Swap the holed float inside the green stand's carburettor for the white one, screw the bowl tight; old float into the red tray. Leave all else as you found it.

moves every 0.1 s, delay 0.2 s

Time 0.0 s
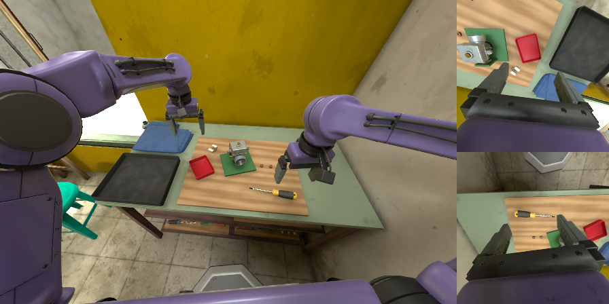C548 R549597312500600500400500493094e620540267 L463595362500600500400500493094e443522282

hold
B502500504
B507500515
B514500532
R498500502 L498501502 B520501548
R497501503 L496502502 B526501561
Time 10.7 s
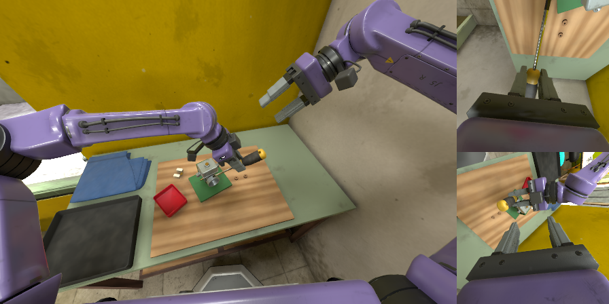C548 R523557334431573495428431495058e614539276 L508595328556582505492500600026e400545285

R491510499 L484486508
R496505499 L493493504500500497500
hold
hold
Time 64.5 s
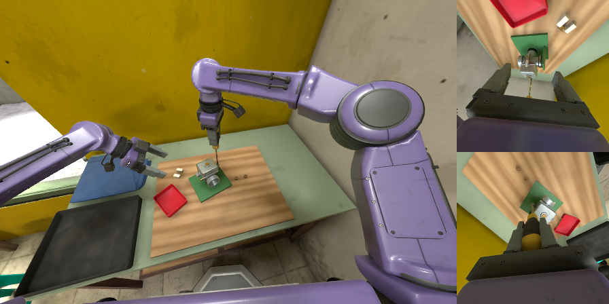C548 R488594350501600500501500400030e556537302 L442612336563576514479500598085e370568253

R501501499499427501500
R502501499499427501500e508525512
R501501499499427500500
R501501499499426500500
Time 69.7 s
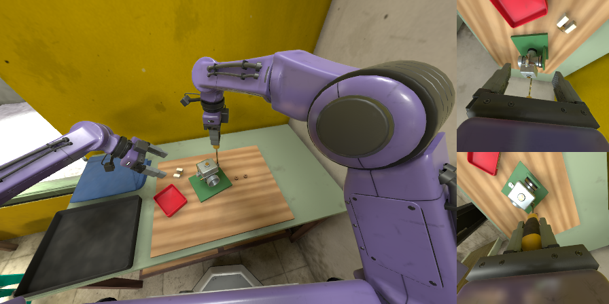C548 R489594350500600500504500600030e537522283 L442611336563576514479500598085e370568253

R500501501500432500500
R500501501499427500500
R500501501499426500500
R499501501499425500500
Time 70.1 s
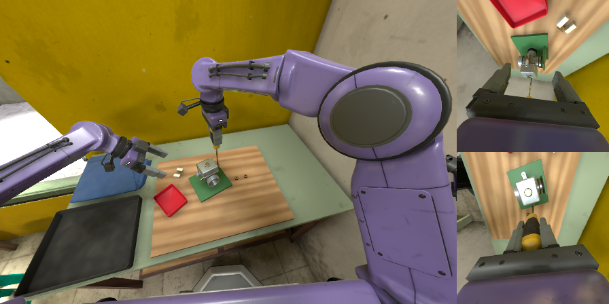C548 R489593350500600500437500578030e542523288 L442611336563576514479500598085e370568253

R499501500499425500500
R499501500499426500500
R500501500499426501500e519515517
R500501500499426501500
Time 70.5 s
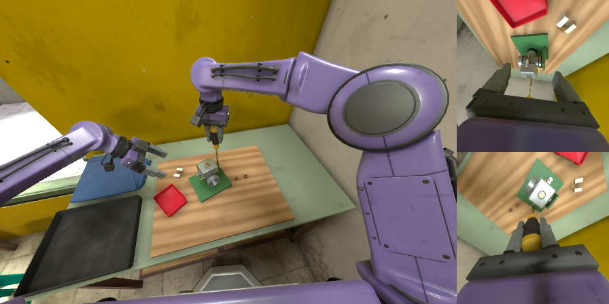C548 R488593350501600500400501510030e547525292 L442611336563576514479500598085e370568253

R500501500499426501500
R499501499499426500500e515519517
R499501499499426500500
R500501499499426500500
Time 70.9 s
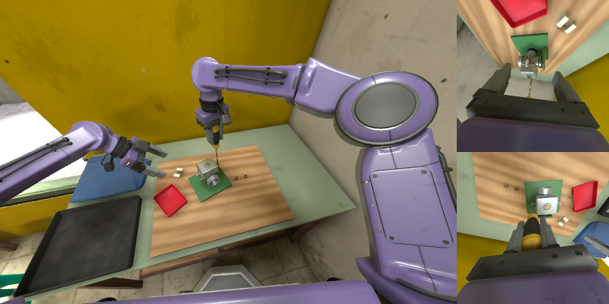C548 R488593350500600500430501428030e552530297 L442611336563576514479500598085e370568253

R501501499499426501500e513522514
R501501498499426501500
R501501499499426501500
R501501499499426500500e508524513
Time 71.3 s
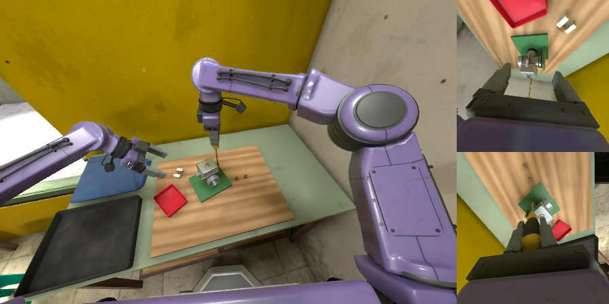C548 R488593350501600501523501403030e558539303 L442611336563576514479500598085e370568253

R501501499499426500500
R501501499499426500500
R501501499499427500500e503526510
R501501500499427500500
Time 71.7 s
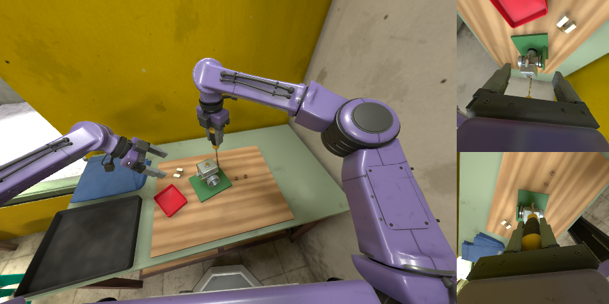C548 R488594350500600501591500458030e560547307 L442612336563576514479500598085e370568253

R501501500499426500500
R502501500499426500500e499527508
R501501500499426500500
R501501500499427500500
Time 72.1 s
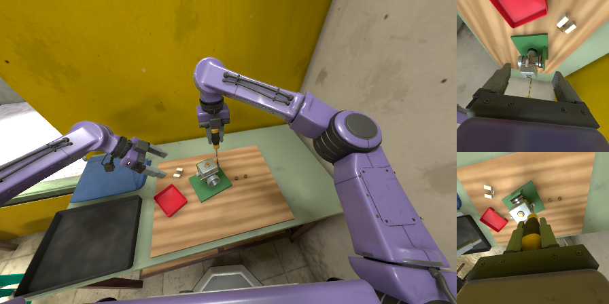C548 R489593350500600501589499545030e560555310 L442611336563576514479500598085e370568253

R501501501499427500500e494527505
R501501501499430500500
R501501501499451500500
hold
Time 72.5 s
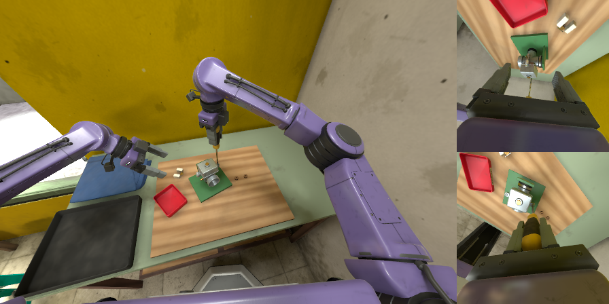C548 R489594350500600500522500598030e559564311 L442612336563576514479500598085e370568253

R500501500500493500500
hold
hold
R500499500500506500500
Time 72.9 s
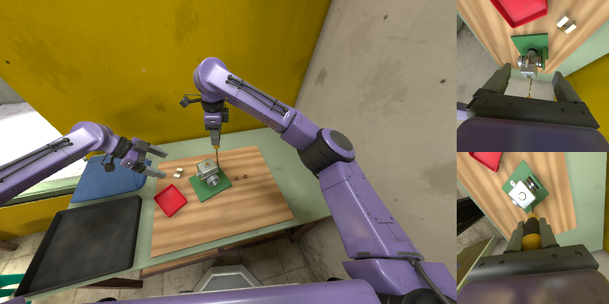C548 R489594350500600500500500600030e558566312 L442612336563576514479500598085e370568253

R500497499500515500500
R501496499500535500500
R500496498500554500500e505480497
R500497499500568500500e504477496
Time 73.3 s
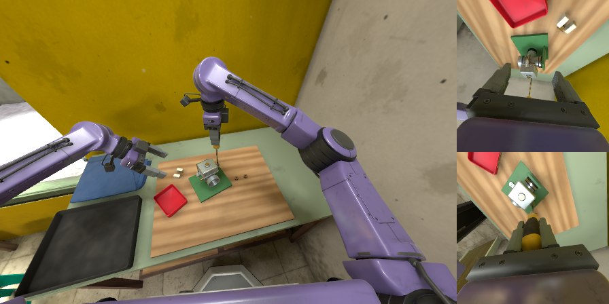C548 R489593350500600500510500599030e558565311 L442612336563576514479500598085e370568253

R500498499500573500500
R500499500500574500500e503475494
R500499500501574500500
R499499499501573500500e500477493
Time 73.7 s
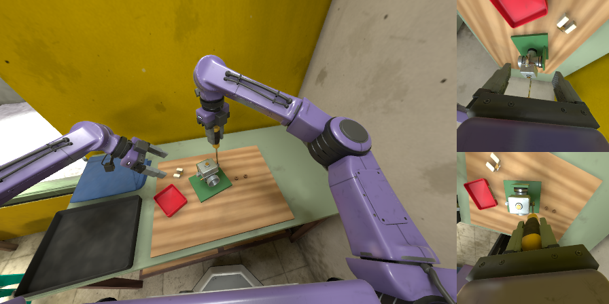C548 R489592350500600499585500553030e560555310 L442611336563576514479500598085e370568253

R499499499500573500500
R499499499500573500500
R499499500500574500500e495476490
R499499500500574500500
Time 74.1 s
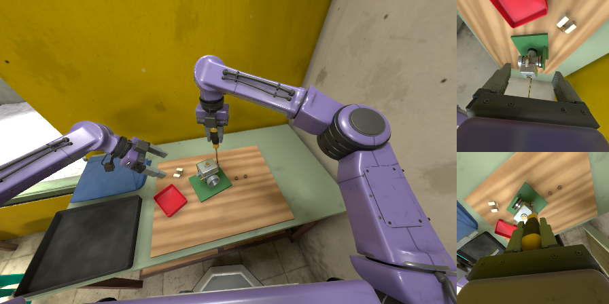C548 R488592350500600500594500467030e560546307 L442611336563576514479500598085e370568253

R499499500500574500500e493480490
R500499501500573500500
R500500501500573500500
R500499501500573500500e490481488
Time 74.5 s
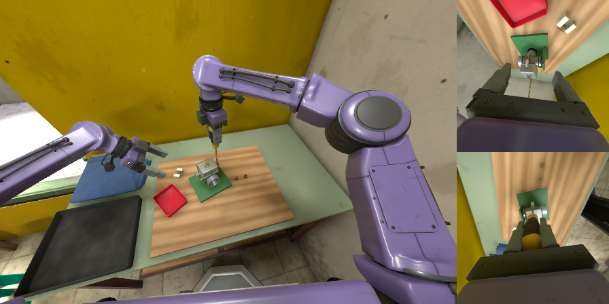C548 R488592350500600500543500410030e558540304 L442611336563576514479500598085e370568253

R500499501500574500500
R501499501500574500500
R501500501500573500500e486483486
R501499500500573500500
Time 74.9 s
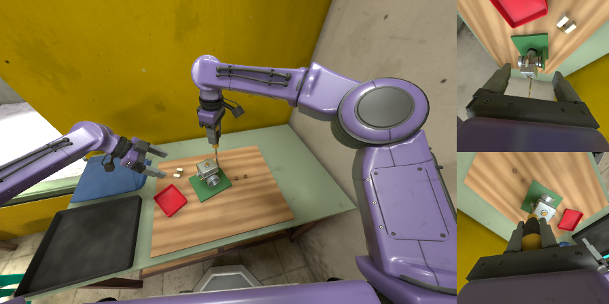C548 R488592350500600500446500416030e554532298 L442612336563576514479500598085e370568253

R501499500500573500500
R501499500500574500500e484487485
R501500500500574500500
R501500500500573500500
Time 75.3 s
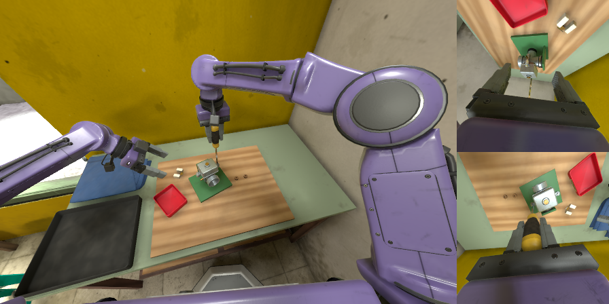C548 R488592350500600500401500489030e548526292 L442611336563576514479500598085e370568253

R501499500500573499500e482490485
R502499500500573499500
R501499499500573500500
R501500499501573500500
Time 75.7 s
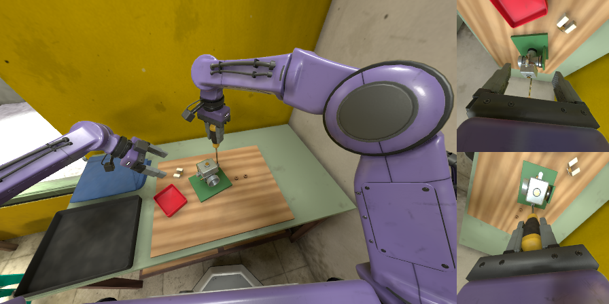C548 R489592350500600499430501571030e542523287 L442612336563576514479500598085e370568253

R501501499501569500500e488497490
R500503499501549499500
R500504499500524500500
R501504500500501500500
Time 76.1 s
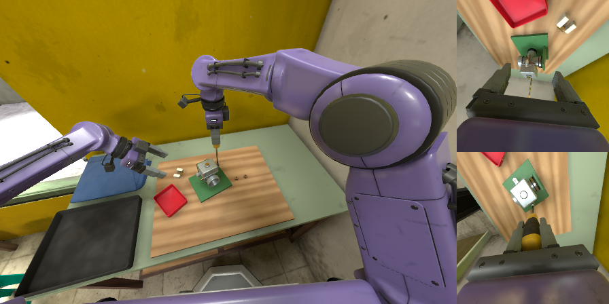C548 R489593350500600500504500600030e537521283 L442612336563576514479500598085e370568253

R501502500500487500500
R500501500500466500500e512503510
R500501501500446500500
R500501501499432500500
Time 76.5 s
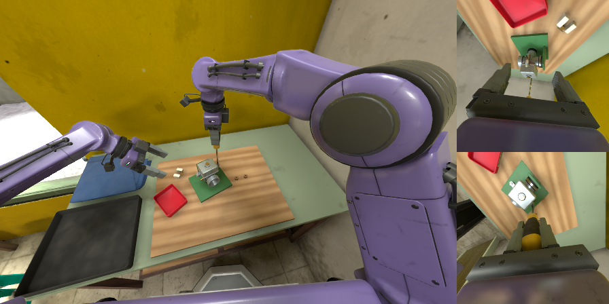C548 R489593350500600500500500600030e537521283 L442611336563576514479500598085e370568253

R500501501499427500500
R500501501499426500500
R499501501499426500500
R499501501499426500500
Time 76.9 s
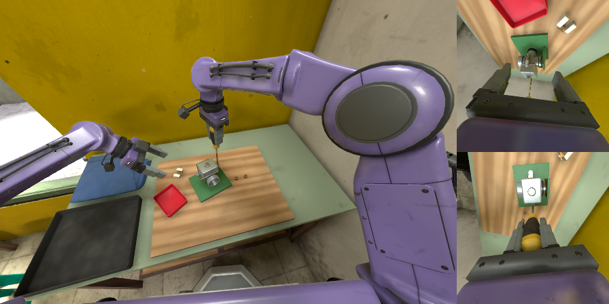C548 R488593350501600500421500562030e544524289 L442611336563576514479500598085e370568253

R499501500499426500500
R500501500499426501500e519515517
R500501499499426501500
R500501499499426501500
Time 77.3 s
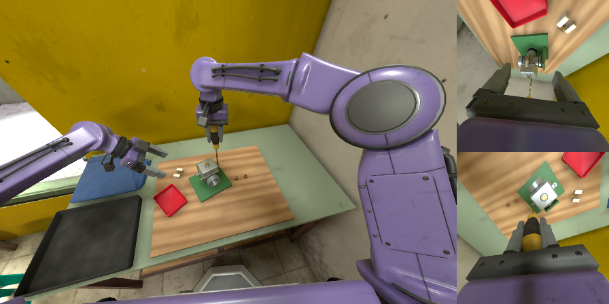C548 R488593350501600500403501477030e550528294 L442611336563576514479500598085e370568253

R499501499499426500500e515519516
R499501499499426500500
R500501499499426500500
R501501499499426501500e513523515
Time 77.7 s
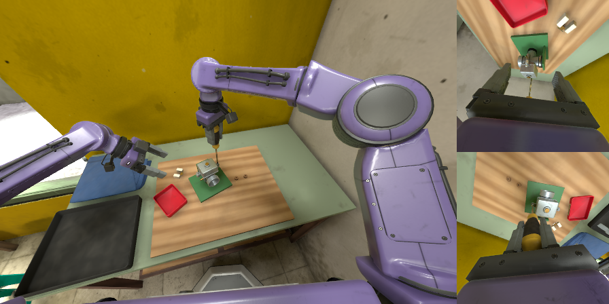C548 R488593350501600501458501409030e555534300 L442612336563576514479500598085e370568253

R501501499499426501500
R501501499499426500500
R501501499499427500500e507524512
R501501499499427500500
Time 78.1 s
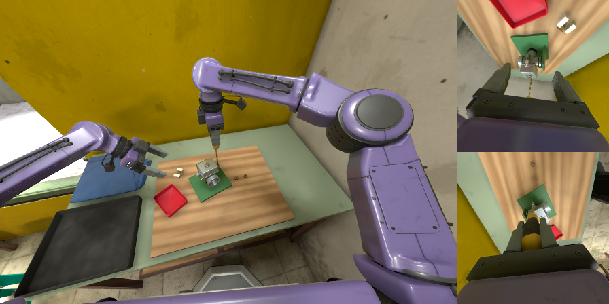C548 R488593350500600500545500411030e559541304 L442612336563576514479500598085e370568253

R501501499499427500500
R501501499499426500500e503526510
R501501499499426500500
R501501500499426500500
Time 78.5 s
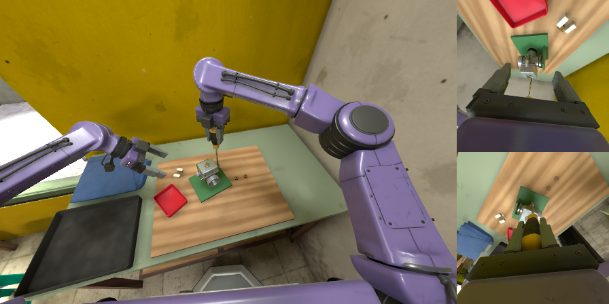C548 R488593350500600501598500479030e560549308 L442612336563576514479500598085e370568253

R502501500499427500500e499526507
R501501500499427500500
R501501500499426500500e497528505
R501501501499426500500
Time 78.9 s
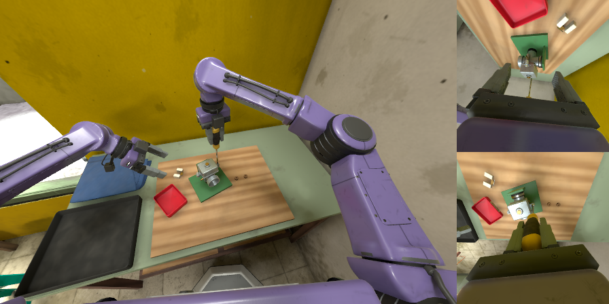C548 R489593350500600501577499563030e560558310 L442611336563576514479500598085e370568253

R501501501499430500500e494526503
R501501500499451500500
R500501500500475500500
hold
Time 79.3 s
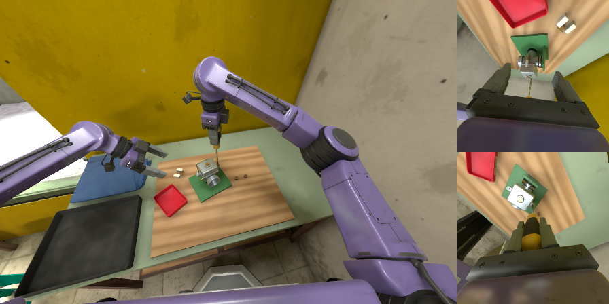C548 R489593350500600500506500600030e558566312 L442611336563576514479500598085e370568253

hold
hold
R500499500500506500500
R500497500500515500500
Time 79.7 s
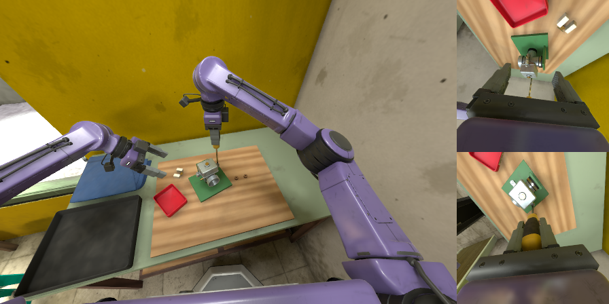C548 R489593350500600500500500600030e558567312 L442611336563576514479500598085e370568253

R500496499500535500500
R500495499500554500500e505479497
R500497498500568500500e506477496
R500498499500573500500
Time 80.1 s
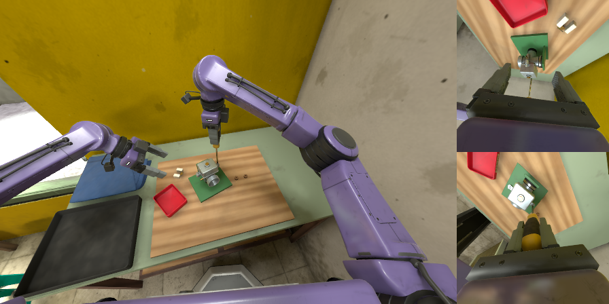C548 R489592350500600500525500597030e558564311 L442611336563576514479500598085e370568253

R500499499500574500500
R500499500500574500500e503475493
R499499499501573500500
R499500499500573500500e498478493
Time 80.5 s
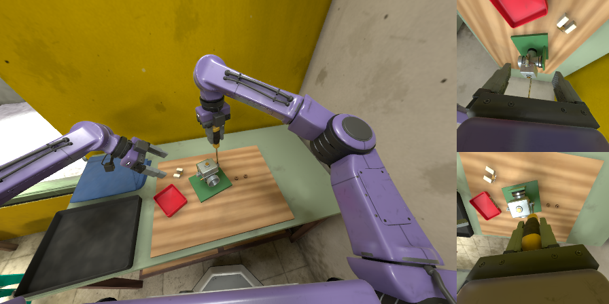C548 R489592350500600500595500532030e560553309 L442611336563576514479500598085e370568253

R499499500500573500500
R499499500500574500500e496478491
R499499501500574500500
R500499500500573500500
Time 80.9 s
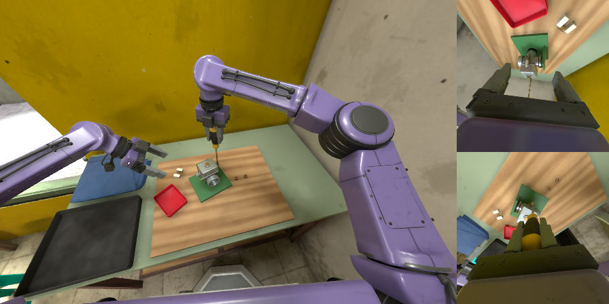C548 R488592350500600500584500446030e560545306 L442612336563576514479500598085e370568253

R500499501500573500500e492479488
R500499501500573500500
R500500501500574499500e490482488
R500499501500574499500
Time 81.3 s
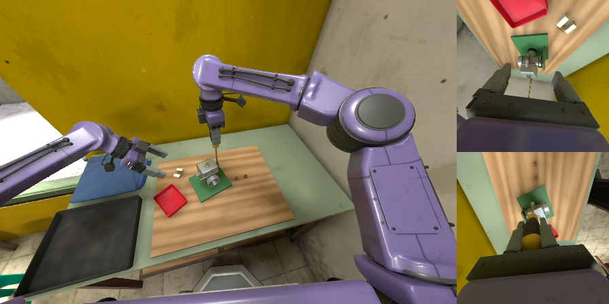C548 R488592350500600500511500401030e557537302 L442611336563576514479500598085e370568253

R500499501500574500500
R501499501501573500500e487483486
R501499500501573500500
R501500500500573500500
